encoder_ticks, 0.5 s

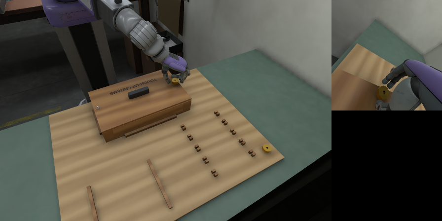R joints -14 80 84 35 -64 -72, 604 246 898, 1 -1 -100, 26 97 -1, 35, tips 15 22 122, 23 73 123, 6 73 123, -9 32 79, -18 32 71. Torso joints 700. Base. Camera 1110 -55 1384, -59 30 -75, 46 89 0
1886,2955,84,2444,1317,1227,35,15,22,122,23,73,123,6,73,123,-9,32,79,-18,32,71,700,0,0,2048

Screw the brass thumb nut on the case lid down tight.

1868,2974,198,2402,897,665,30,15,26,122,23,71,123,6,68,123,-9,32,77,-18,33,71,700,0,0,2048
